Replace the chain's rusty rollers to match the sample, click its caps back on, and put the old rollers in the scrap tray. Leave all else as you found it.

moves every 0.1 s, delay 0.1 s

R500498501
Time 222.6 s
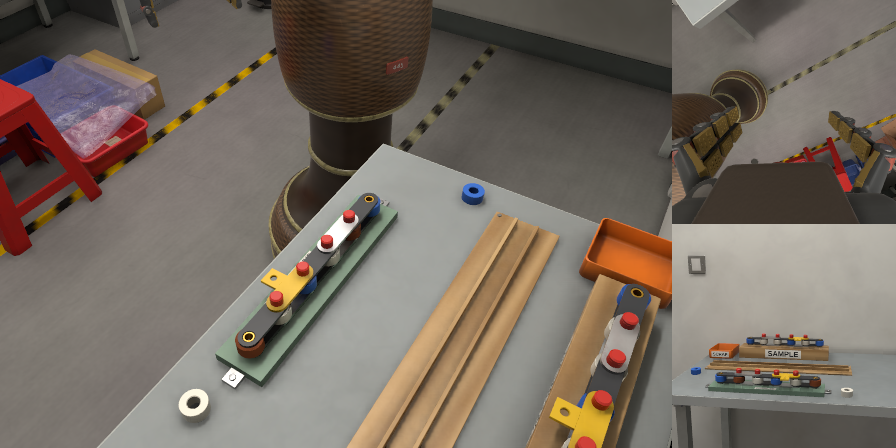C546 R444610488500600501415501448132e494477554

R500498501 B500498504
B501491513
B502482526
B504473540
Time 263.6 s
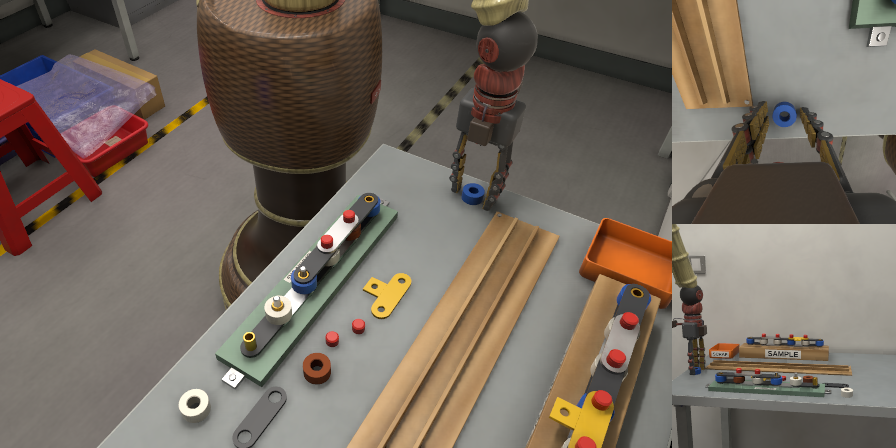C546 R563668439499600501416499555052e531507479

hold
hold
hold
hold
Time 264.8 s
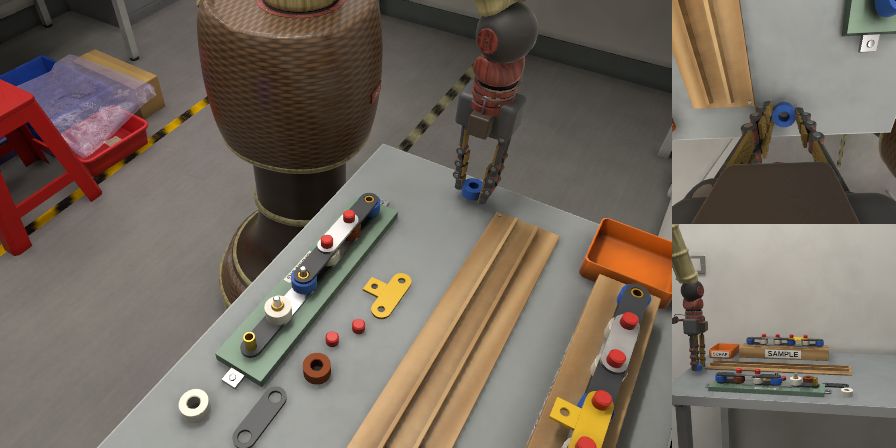C546 R561661437500600501416499555036e527502481

R465477470
R462481467
R460484466
R460486465
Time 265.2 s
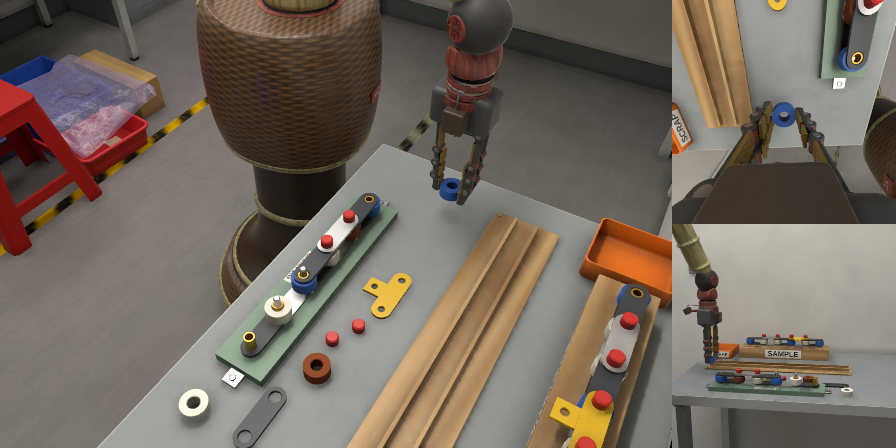C546 R546653424501600501416500555036e516498478

R459489466
R459490465
R459491465
R459492465
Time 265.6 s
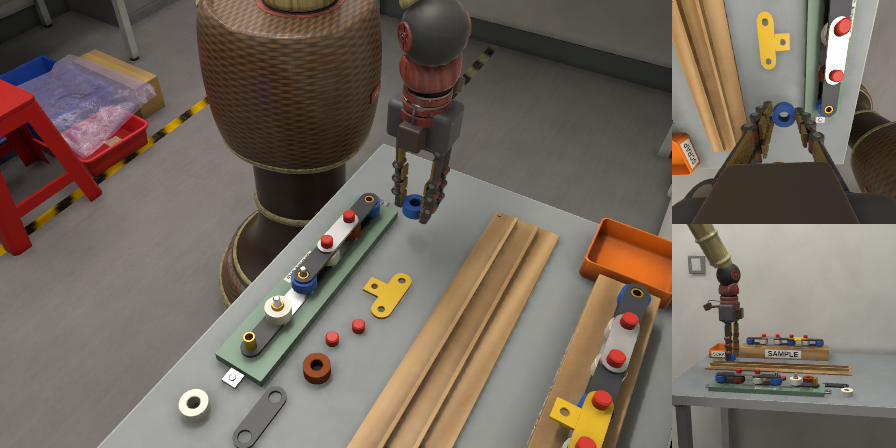C546 R529648409500600501416500555036e506499472

R459494465
R459494464
R459495465
R459496465
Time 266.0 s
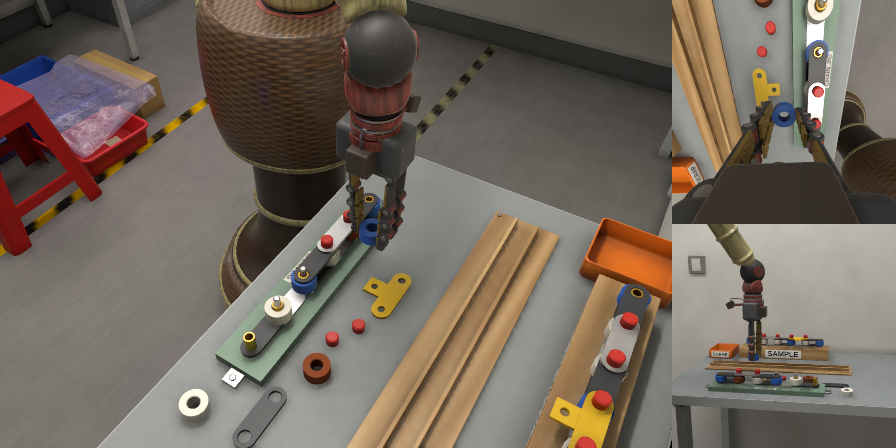C546 R511646393500600502416499555036e497502464

R459497465
R459499465
R459501465
R460502465
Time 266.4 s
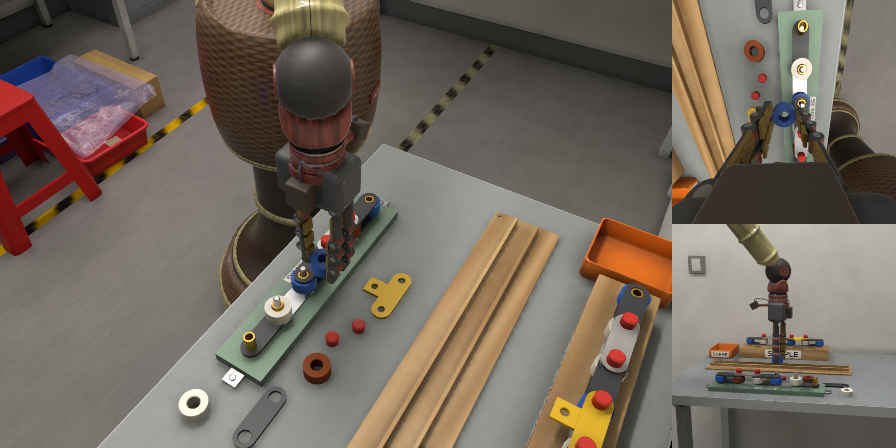C546 R494646378500600502416499555036e489509456

R462504467
R464506470
R471509476
R479511483
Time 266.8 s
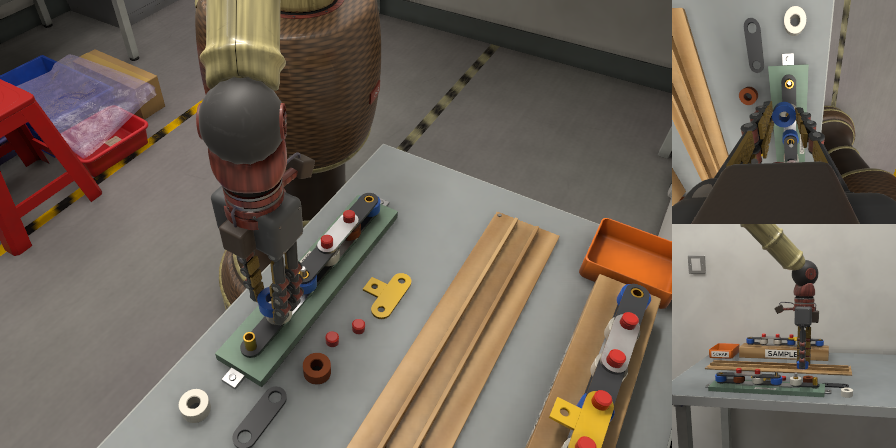C546 R478649364500600502416499555036e481519448

R488510490
R494507496
hold
R500500502
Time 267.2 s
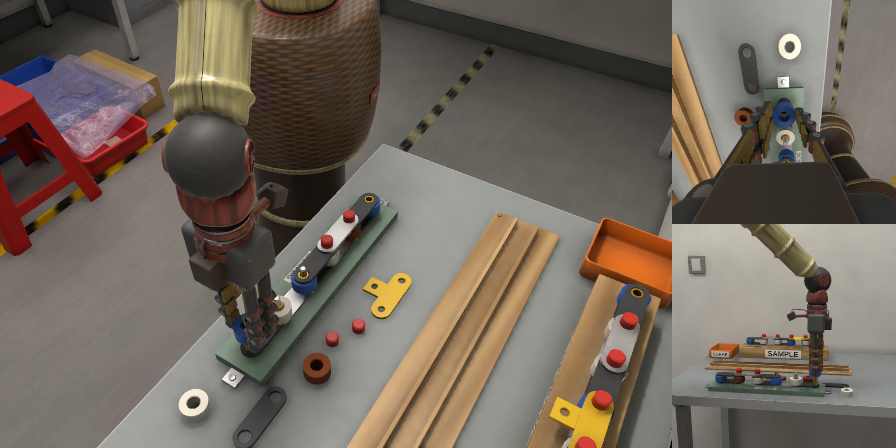C546 R473654360500600501416499555036e479522445

hold
hold
hold
R499500501
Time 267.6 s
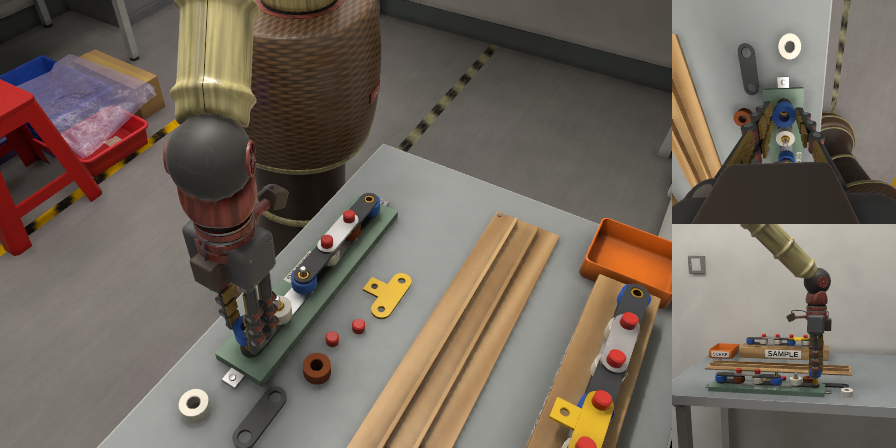C546 R473654360500600501416499555036e479523445

R499502500
R499502500
R500500501
R500499501
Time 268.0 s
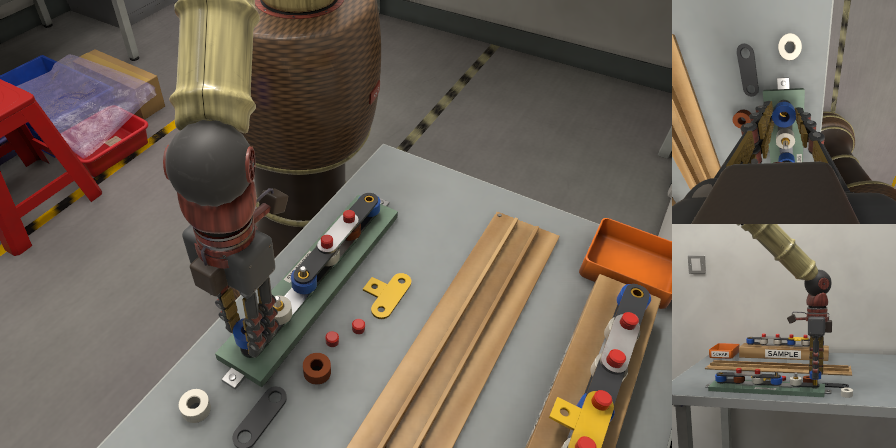C546 R473655360500600501416499555036e479524444

R500500502
R499503502
R499505501
R499507501
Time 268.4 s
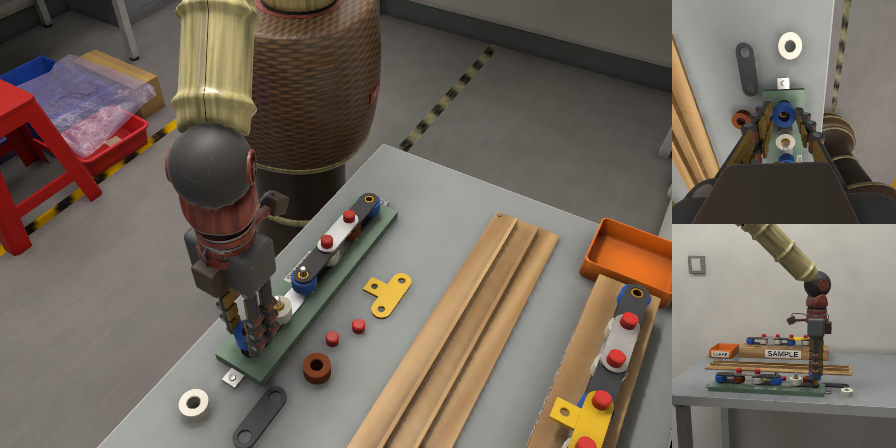C546 R473657360500600501416499555036e479525444

R500508501
R500508501
R500505501
hold
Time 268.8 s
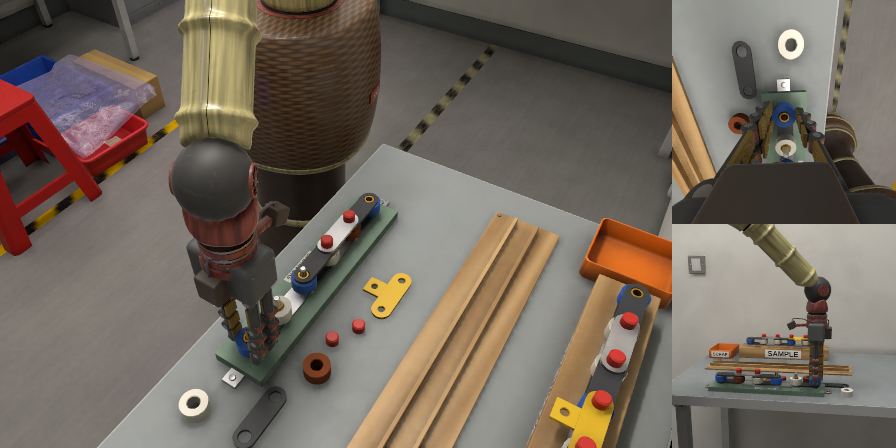C546 R473661360500600501416499555036e479527443

R499499501
hold
hold
R500499502500500500512
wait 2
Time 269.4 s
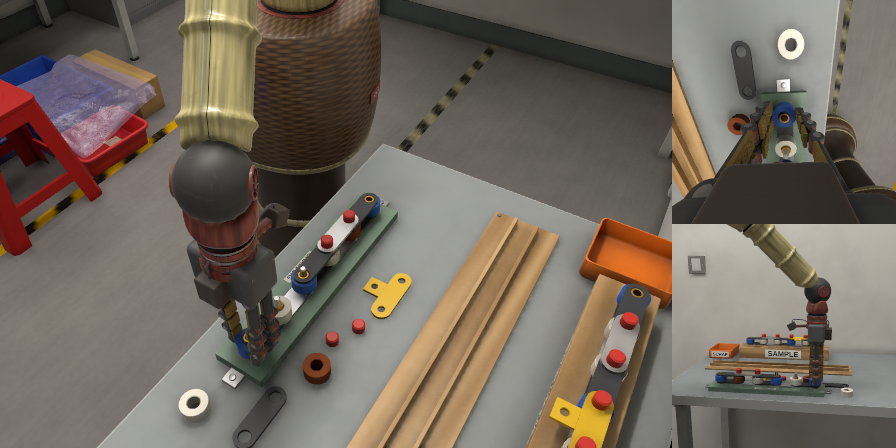C546 R473661360500600501416499555036e479527443

hold
hold
hold
R499497501
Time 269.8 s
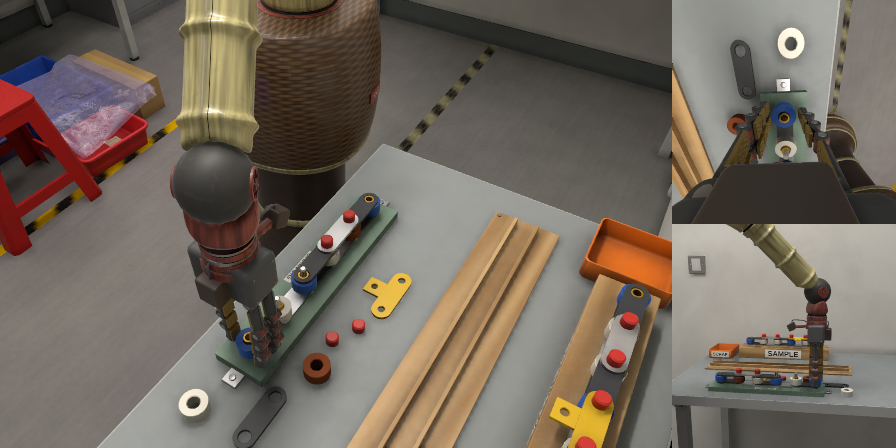C546 R473661360500600501416499555048e479527443

hold
R499496501
R500493501
R500488501
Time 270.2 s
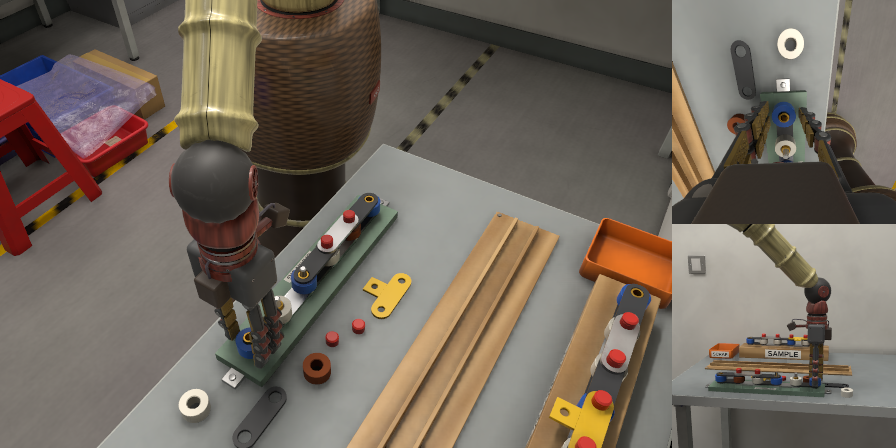C546 R473660360500600501416499555048e479527443

R500484501
R500481496
R502481487
R505487475
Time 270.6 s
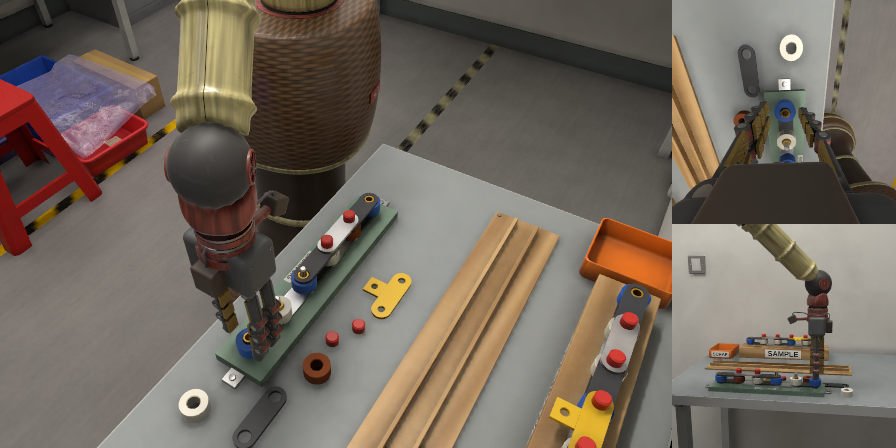C546 R474653357500600501416499555048e480524444

R508499465
R508510461
R507518466
R505522476
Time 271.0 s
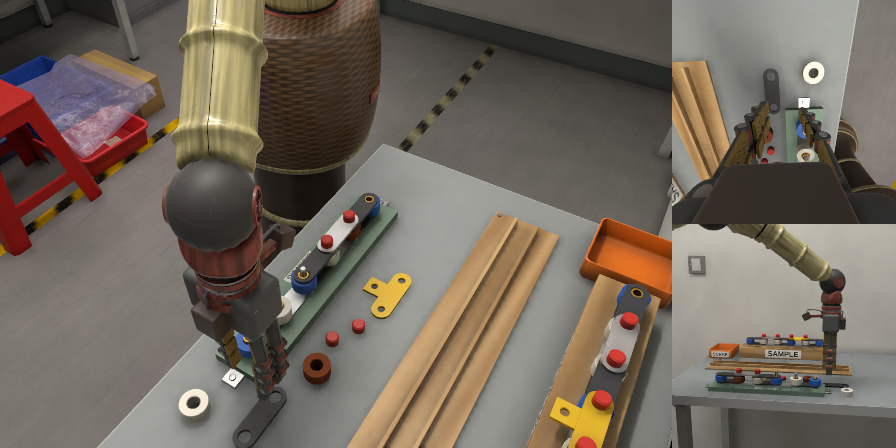C546 R477657342500600502416499555048e481540435

R503521487
R502516495
R501511499
R500505501
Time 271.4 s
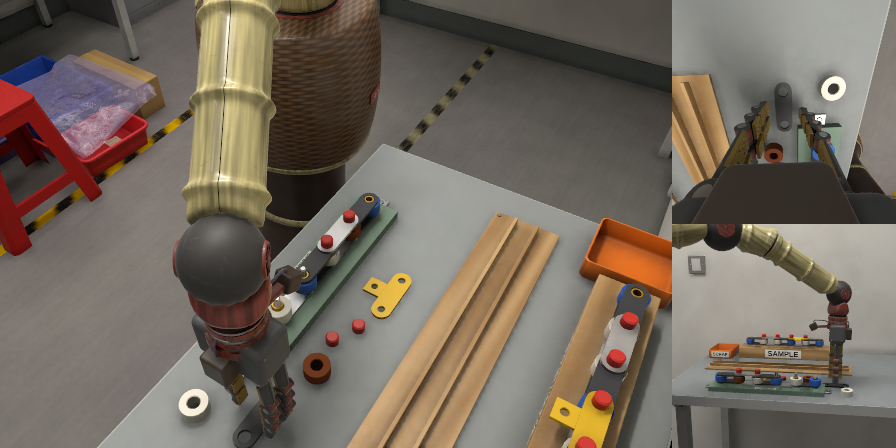C546 R478665337500600502416499555048e482549431

hold
R499498501
hold
hold
hold
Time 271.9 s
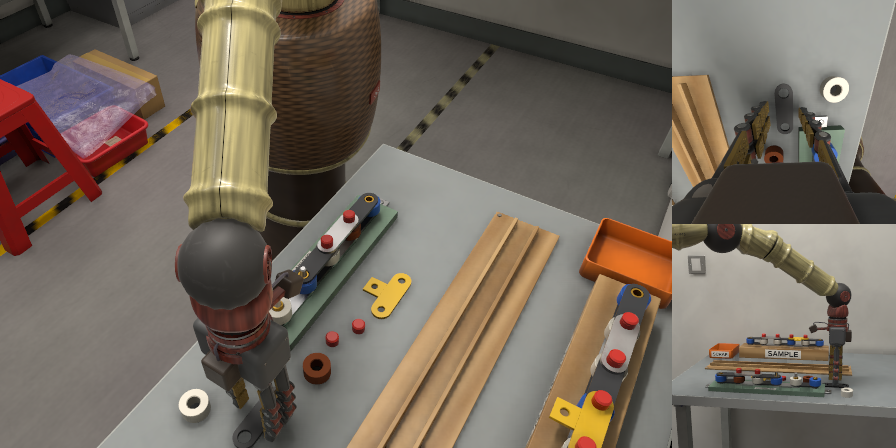C546 R478666337500600501416499555048e482549431

R500501502499500500496
R500504502
R499505501
R499503501
hold
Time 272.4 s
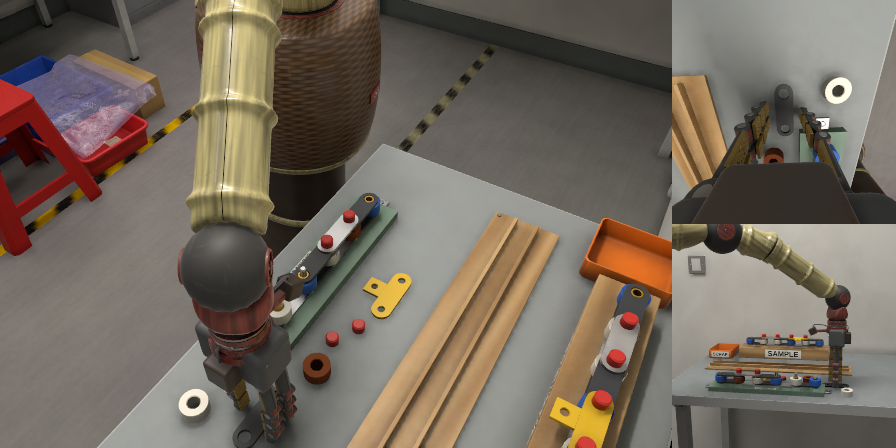C546 R478668337500600501416499555045e482551431

R500499502
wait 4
R499498502500500500474
hold
hold
hold
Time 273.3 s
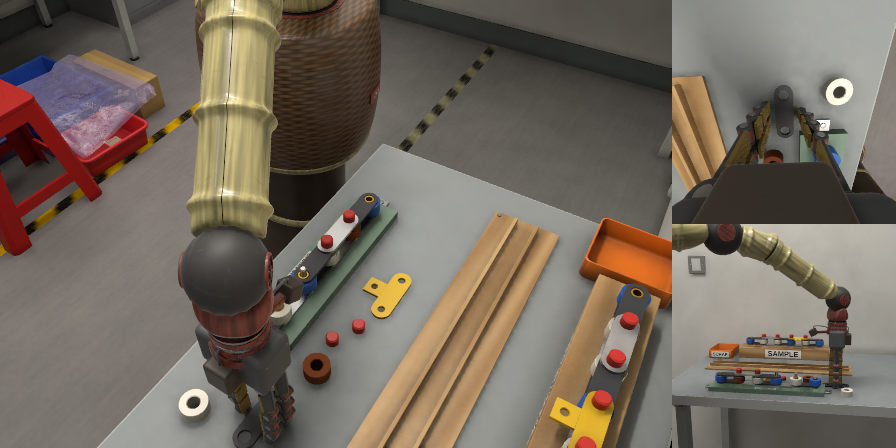C546 R478669337500600501416499555044e482551431

hold
hold
hold
hold
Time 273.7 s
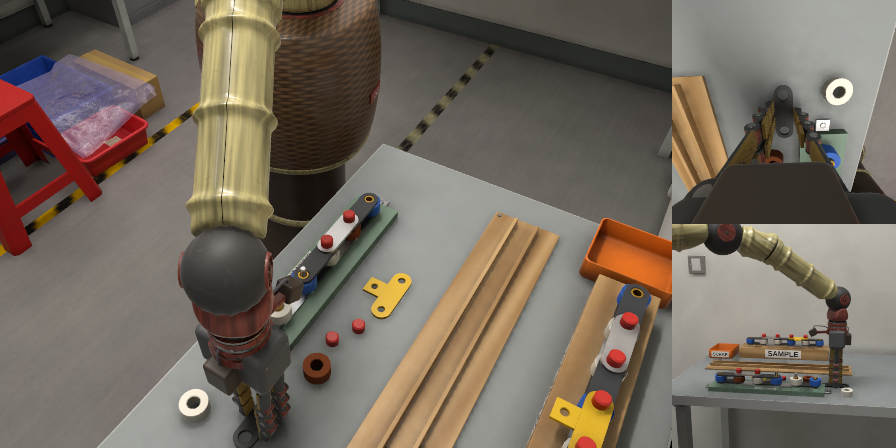C546 R478669337500600501416499555030e482551431

hold
hold
R500496501
R500494501
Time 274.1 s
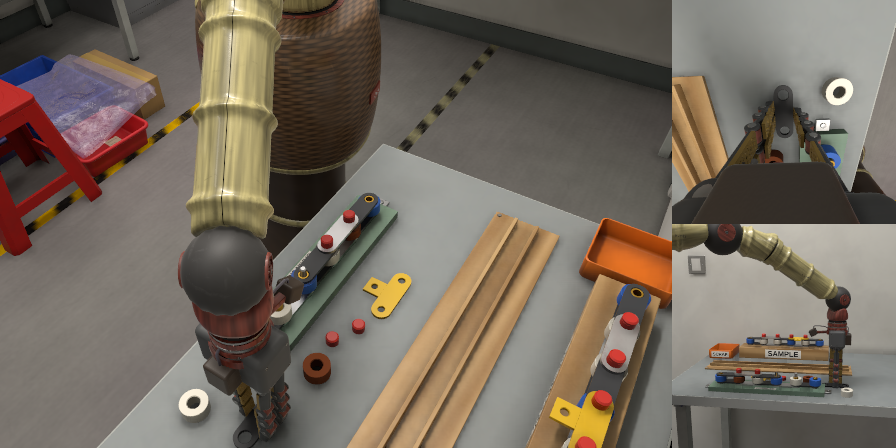C546 R478669337500600501416499555029e482551431

R500489502
R500482504
R499474510
R499468519
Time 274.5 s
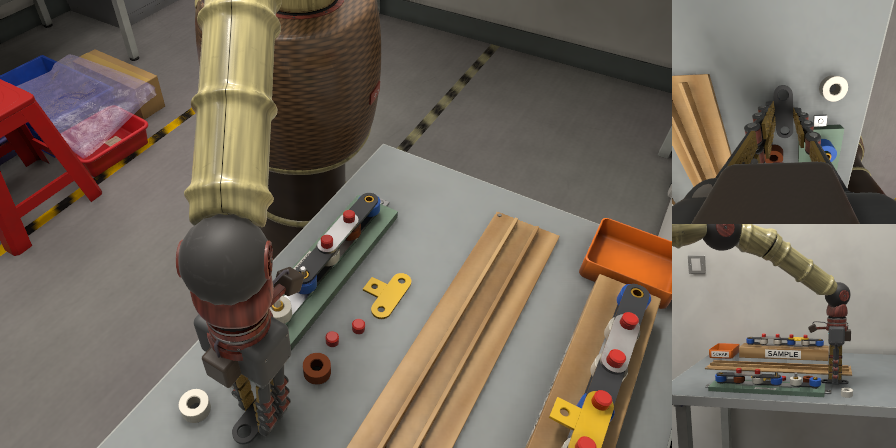C546 R478663339500600500416500555029e482545433

R499468529
R499471538
R499478542
R499484541
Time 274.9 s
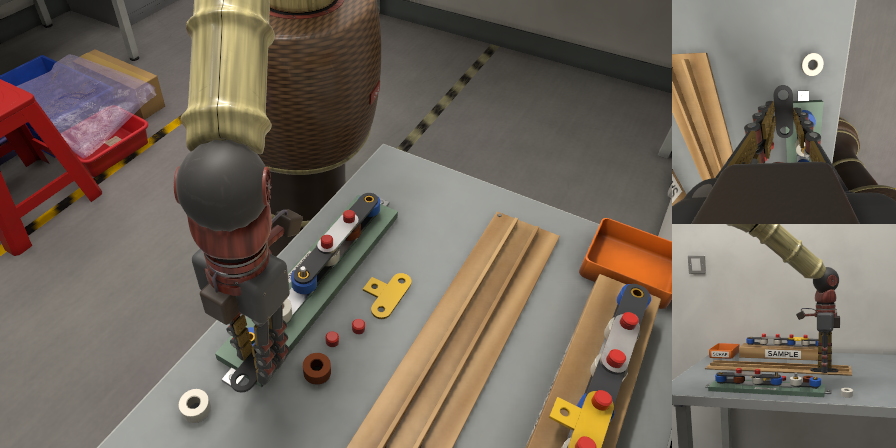C546 R478651353500600499416500555029e482525443

R499491536
R499497529
R499501521
R500503512
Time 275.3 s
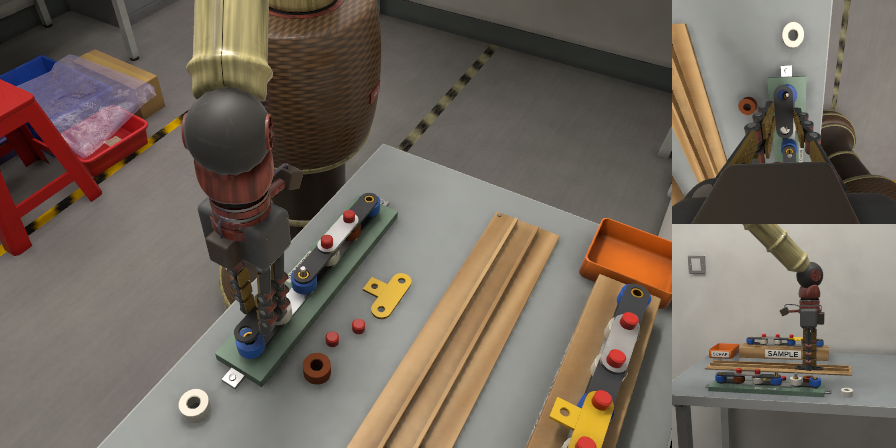C546 R478650365500600500416500555029e482517449

R500502506
hold
hold
hold
hold
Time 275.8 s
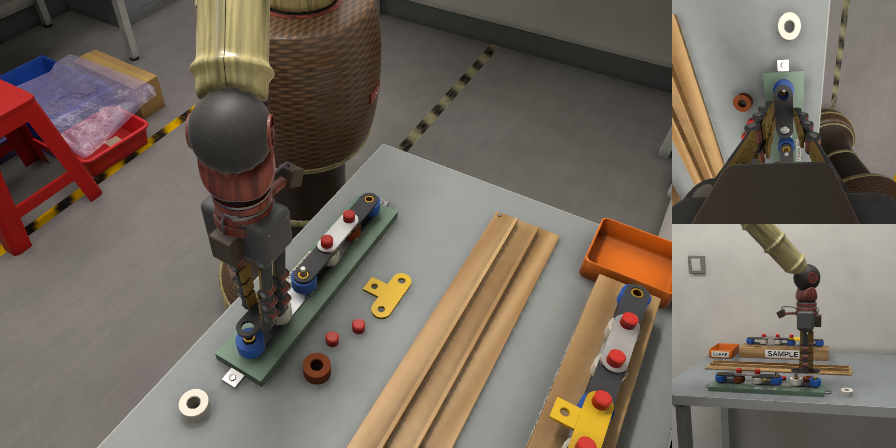C546 R478651367500600501416499555029e482517449

hold
R499501501
R499505501
R499508502
R499508501
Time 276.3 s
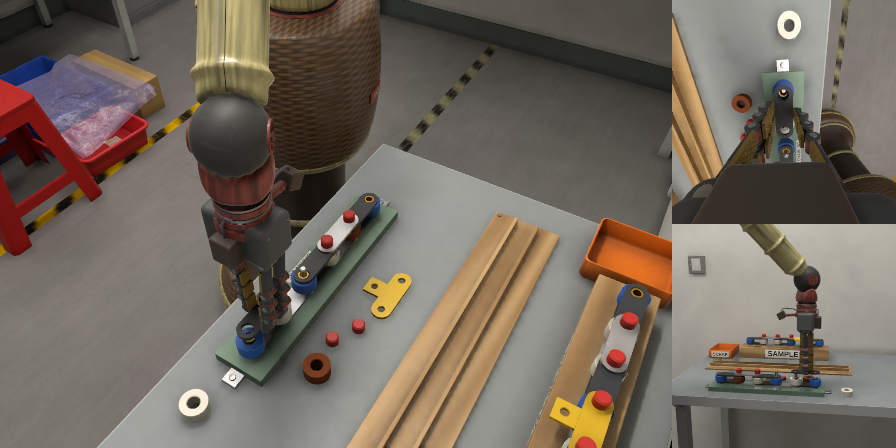C546 R478654367500600501416499555029e482518449

R499506501
R500504501
R500502502
R500501502
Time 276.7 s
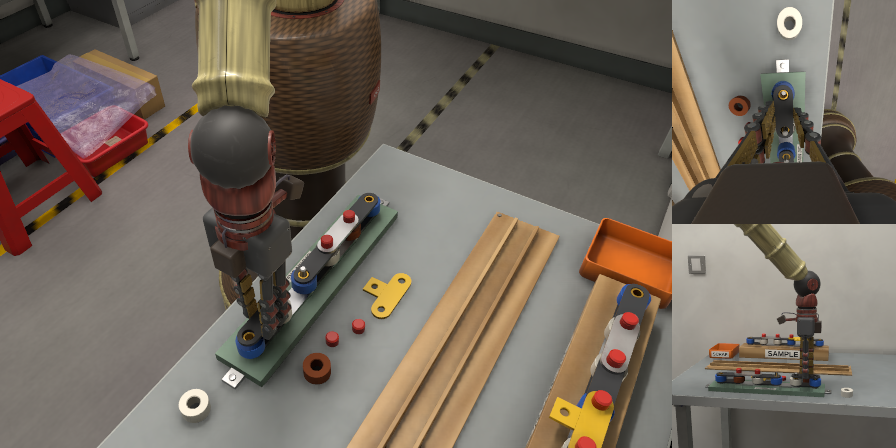C546 R478656366500600501416499555029e482520448

R499501502
R499501501
hold
hold
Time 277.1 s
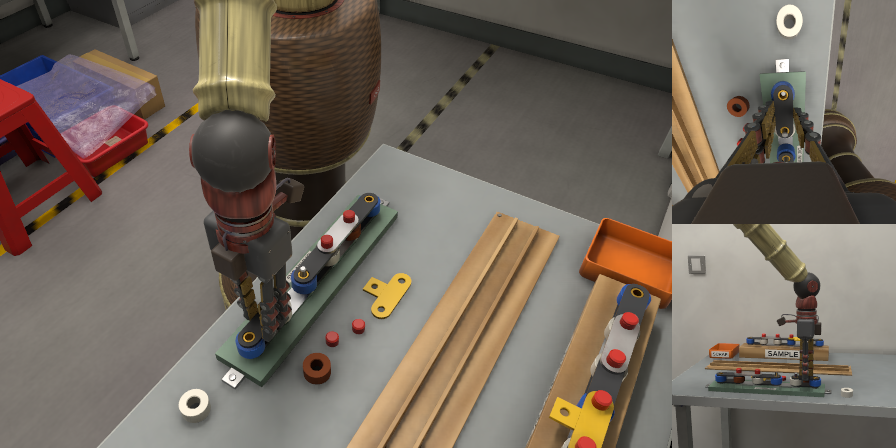C546 R478657366500600501416499555029e482520447

R500498502
hold
R500498502500500500540
R500498501500500499540
R499498501500500499540
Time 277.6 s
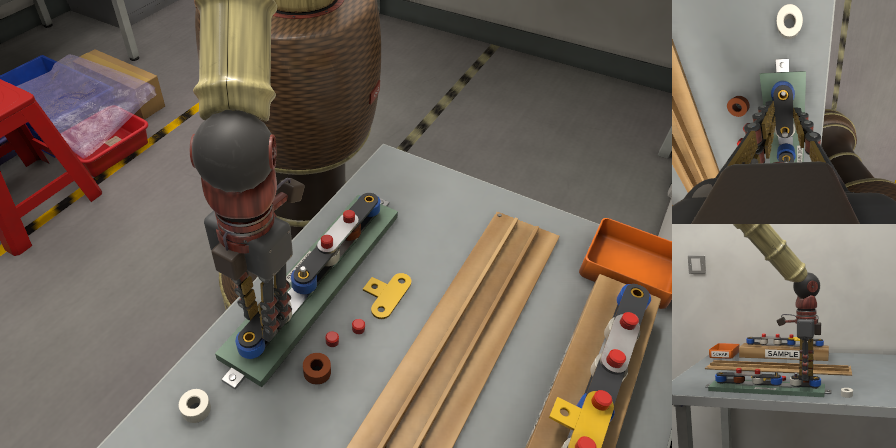C546 R478657367500600501416499555029e482520447

R499499501500500500540
R500499501500500500540
R500498501500500500536
hold
